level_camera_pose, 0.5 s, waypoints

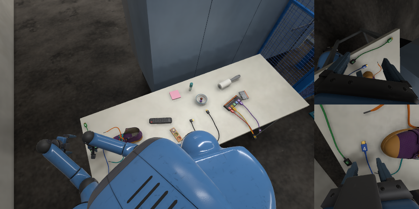R -430 1187 329, 0 100 0, 96 0 30, 57. L -600 1108 334, 12 94 32, 19 -34 92, 94. Base. Camera 1250, -3 87 49, 100 4 0
R392797332500600500596500530057 L350777333512594532519466592094 B500500500

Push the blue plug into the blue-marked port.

R392808334500600500596500530017
